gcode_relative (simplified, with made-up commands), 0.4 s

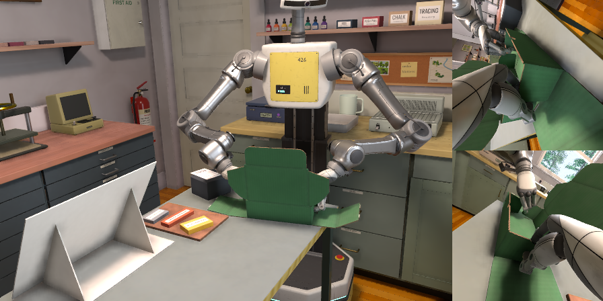R 584 -24 30, -5 28 -96, 26 93 26, 0, tips 19 45 120, 19 61 125, 7 49 67, -11 47 60. L 599 202 30, 57 5 -82, -8 100 1, 0, tips 19 -44 123, 20 -57 123, 7 -49 64, -11 -46 60. Base. Camera 1818 476 637, -86 -42 -30, -42 91 -5

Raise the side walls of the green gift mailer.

T1 G91 G1 X1.0 Y0.2 Z-0.5 A0.8 B-8.2 C0.0 S0.0
T1 M100 (thumb) 0.0 0.0 1.1
T2 G91 G1 X-0.9 Y-0.4 Z-1.9 A-1.6 B-3.3 C-0.2 S0.0
